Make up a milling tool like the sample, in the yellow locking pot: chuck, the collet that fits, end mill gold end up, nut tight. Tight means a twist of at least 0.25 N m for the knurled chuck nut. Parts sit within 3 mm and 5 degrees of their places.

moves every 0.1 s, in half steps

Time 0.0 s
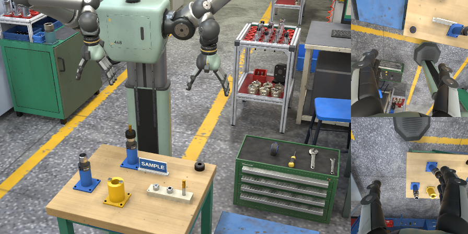C529 R417686667501600500598499479126t500425645i523574647m500574647r477574647e350608697 L528686640500600499402500521126t500576645i523426647m500426647r477426647e566595704

R498498503 L498498503
Ri500503499r500503499
Ri500511495r500511495
Ri500520489r500520489
Ri500519489r500519489
Ri500516489r500516489
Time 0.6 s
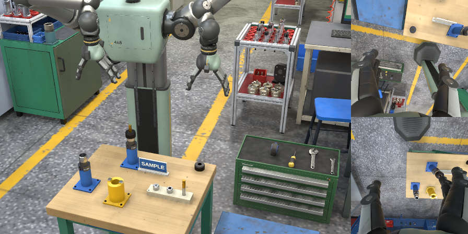C529 R417686667500600500598500479126t500425645i523593636m500574647r477593636e350608697 L528686640500600499402500521126t500576645i523426647m500426647r477426647e566595704

Ri500511491r500511491
Ri500507494r500507494
hold
hold
B501503501
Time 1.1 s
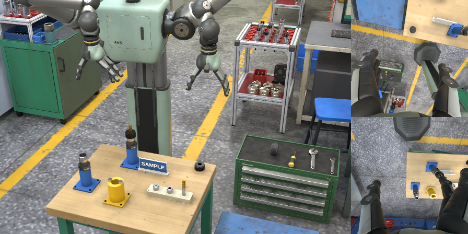C529 R417686667500600500598499479126t500424645i523602629m500574647r477602629e350608697 L528686640500600499402500521126t500576645i523426647m500426647r477426647e566595704

B503511502
R502500501 B505521505
B508531507
B510541510
B512549511
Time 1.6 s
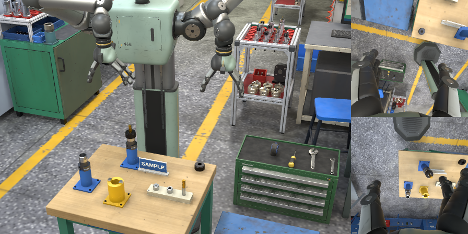C529 R430686660501600500598499481126t500424645i523602629m500574647r477602629e363608688 L542686636500600499402500519126t500576645i523426647m500426647r477426647e579595700

B514555513
B515559514
B514560514
B515561514
B514558513
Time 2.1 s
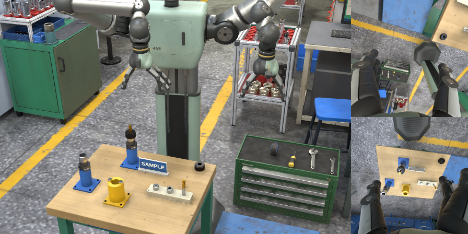C529 R466686645500600500599500486126t500424645i523602629m500574647r477602629e396608670 L579686626499600499401500514126t500576645i523426647m500426647r477426647e612595693

B514557513
B513551512
B511543511
B508535509
B506526506
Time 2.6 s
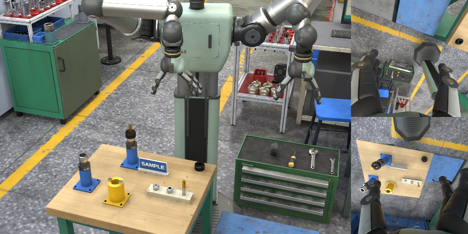C529 R497686633500600500600500490126t500424645i523602629m500574647r477602629e424608656 L611686620499600499400499510126t500576645i523426647m500426647r477426647e639595688

B504515503
hold
hold
hold
hold
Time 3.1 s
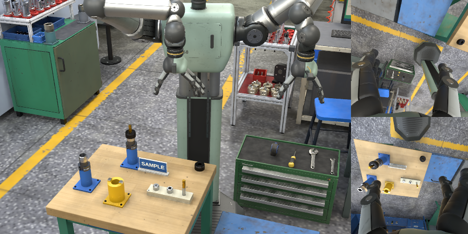C529 R498686633501600500600499491126t500424645i523602629m500574647r477602629e428608654 L612686619500600499400500510126t500576645i523426647m500426647r477426647e643595687

hold
hold
hold
hold
hold
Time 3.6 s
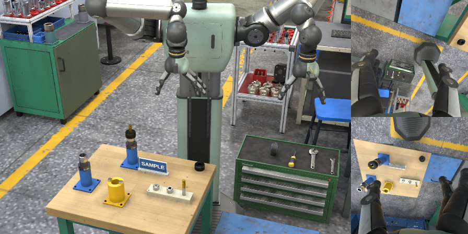C529 R500686632500600500600500491126t500424645i523602629m500574647r477602629e429608654 L613686619500600499400500509126t500576645i523426647m500426647r477426647e643595687

R478494496t500502500m500498500e489488514
R457492487t500506500m500494500e474478531
R430498479t500509500m500491500e457474546
R405510470t500510500m500490500e448472558
R388518465500500497500t500510500m500490500e452468566 L498498503
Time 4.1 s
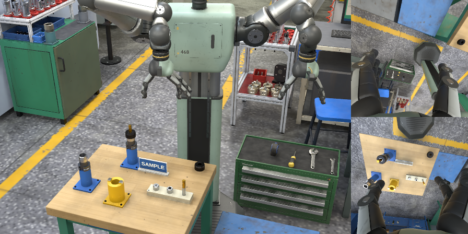C529 R482687626501600500600499491110t500435645i523602629m500562647r477602629e420602664 L613686619500600499400500510126t500576645i523426647m500426647r477426647e643595687

R385520462t500508499m500490499e456480557
R385524462500500497500t500507499m500490499e455504539
R388528462t500506500m500489500e455524523
R388530462498500499500t500506500m500489500e459530517
R387534464t500507500m500489500e459538511
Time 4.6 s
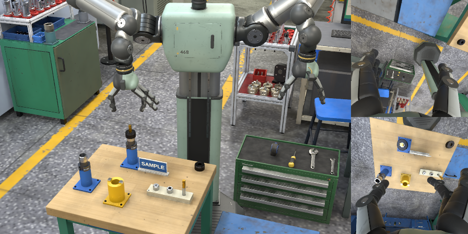C529 R451694615504600500600496491084t500444645i523602629m500546646r477602629e408604674 L613686619500600499400500510126t500576645i523426647m500426647r477426647e643595687

R388536465498500499500t500509500m500489500
R391540464t500509500m500489500
R394542464t500509500m500489500
R396548465500500500500t500509500m500495500
R402554467t500509500m500495500e486546482
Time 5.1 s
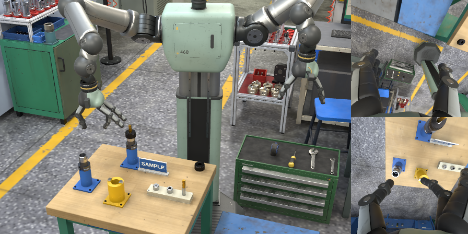C529 R422707605505600501599495491059t500456645i523602629m500533647r477602629e400614675 L613686619500600499400500510126t500576645i523426647m500426647r477426647e643595687

R416556471t500509500e488546483
R440552479497500500500t500510500m500498500e491544483
R467540490t500503499m500495499e491538488
R486524499t500513497i500497503m500479494r500497503
R499510502t500502500i500501500m500501500r500501500
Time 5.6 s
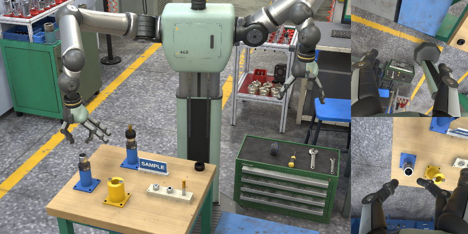C529 R410718600505600500599495491033t500468644i523601630m500519644r477601630e397625672 L612686619500600499400500510126t500576645i523426647m500426647r477426647e643595687

Rt500502501
Rt500499501
hold
hold
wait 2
Rr500502498
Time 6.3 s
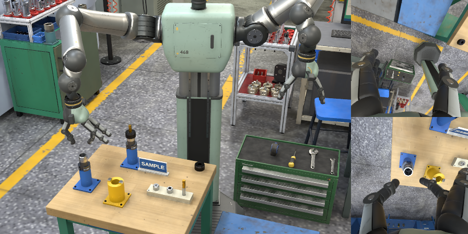C529 R410718600505600499599495491044t500468645i523601630m500530646r477601630e397625672 L612686619500600499400500510126t500576645i523426647m500426647r477426647e643595687

R501496506i500502498
hold
hold
hold
R500522503
R500546503
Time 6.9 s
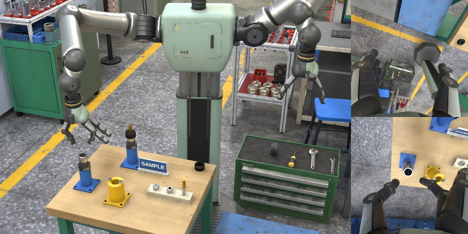C529 R410720601505600499599495491044t500468645i523601631m500530646r477601631e396626672 L613686619500600499400500510126t500576645i523426647m500426647r477426647e643595687

R499560502e497540485
R499562502501500498500e495544486
R498562503e497542488
R500554503e498544486
R502534504e498532493
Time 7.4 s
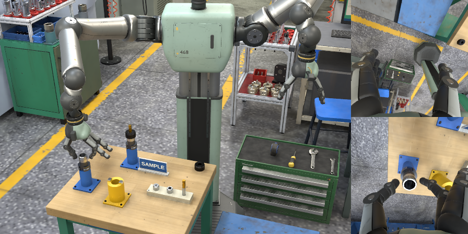C529 R410736600506600501599494491044t500468645i523601631m500530646r477601631e395637669 L612686619500600499400500510126t500576645i523426647m500426647r477426647e643595687

R500514503
hold
hold
hold
R500500500t500502500i500502498m500499500r500502498
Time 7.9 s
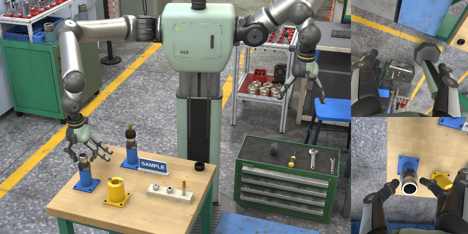C529 R410738601506600500599494491044t500468645i523601631m500530646r477601631e395638669 L613686619500600499400500510126t500576645i523426647m500426647r477426647e643595687

Rt500505500m500496500
R502500501t500505500
Rt500505500i500502498m500496500r500502498
Rt500505500m500496500
Rt500505500m500496500
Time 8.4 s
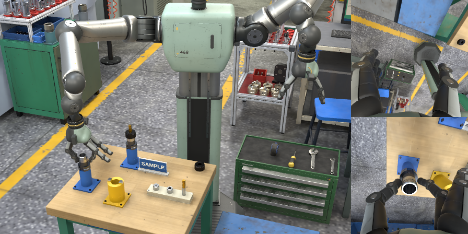C529 R410739600506600500599494491034t500474645i523600631m500525646r477600631e395638669 L613686619500600499400500510126t500576645i523426647m500426647r477426647e643595687

Rt500505500m500496500
Rt500500499m500496501
Rt500499500m500496501
Rt500507498m500492498
Rt500521493i500499500m500474488r500499500
Rt500532485i500497503m500460475r500497503
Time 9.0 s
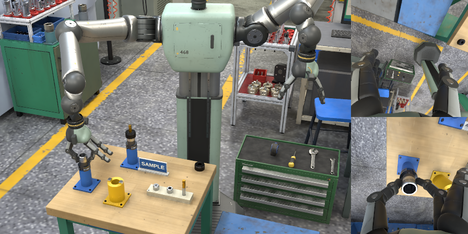C529 R410739600506600500599494491026t500477645i523599632m500520646r477599632e395638669 L613686619500600499400500510126t500576645i523426647m500426647r477426647e643595687

Rt500534482i500495504m500456471r500495504
Rt500534482i500495504m500455470r500495504
R502494501i500495504m500455471r500495504
R502486501t500533483i500495503r500495504
R502468501
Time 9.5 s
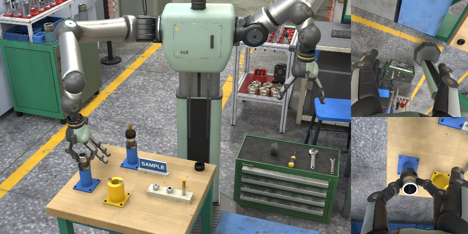C529 R410738600506600500599494491024t500478644i523590639m500520646r477591639e395638669 L612686619500600499400500510126t500576645i523426647m500426647r477426647e643595687

R500448503i500497502
R502430504i500494503
R503422502
R507426498500492500500
R515438491500478500500i500495502m500455470r500501499
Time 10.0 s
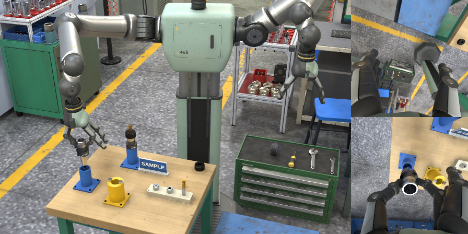C529 R411721600506600500600494496024t500478644i523583643m500520646r477588641e395632671 L612686619500600499400500510126t500576645i523426647m500426647r477426647e643595687

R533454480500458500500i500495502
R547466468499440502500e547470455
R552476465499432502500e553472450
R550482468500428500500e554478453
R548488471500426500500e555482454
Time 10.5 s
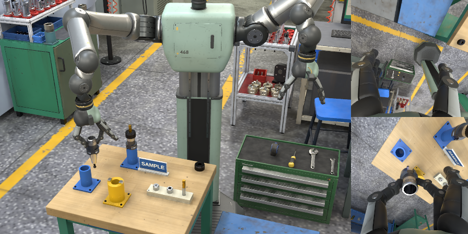C529 R422715592504600503588495546024t500478644i523579644m500520646r477585643e406625661 L613686619500600499400500510126t500576645i523426647m500426647r477426647e643595687

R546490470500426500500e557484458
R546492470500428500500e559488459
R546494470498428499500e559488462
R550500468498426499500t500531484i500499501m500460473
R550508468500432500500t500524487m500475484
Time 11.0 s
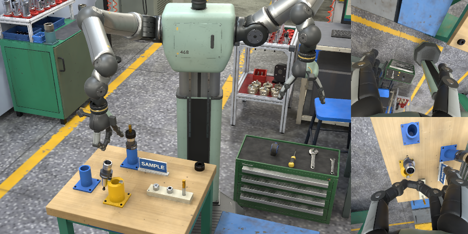C529 R436714582501600505532495595000t500490640i523579645m500501637r477585643e421620651 L613686619500600499400500510126t500576645i523426647m500426647r477426647e643595687

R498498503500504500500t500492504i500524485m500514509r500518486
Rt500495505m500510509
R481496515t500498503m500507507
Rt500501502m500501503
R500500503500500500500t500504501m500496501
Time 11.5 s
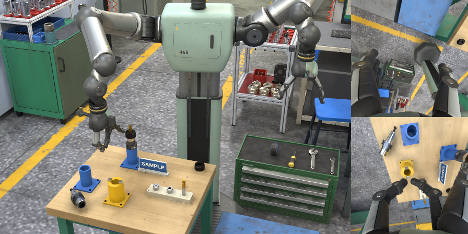C529 R434714583502600505539495592005t500487645i523601630m500509647r477598633e420621652 L612686620500600499400500510126t500576645i523426647m500426647r477426647e643595687

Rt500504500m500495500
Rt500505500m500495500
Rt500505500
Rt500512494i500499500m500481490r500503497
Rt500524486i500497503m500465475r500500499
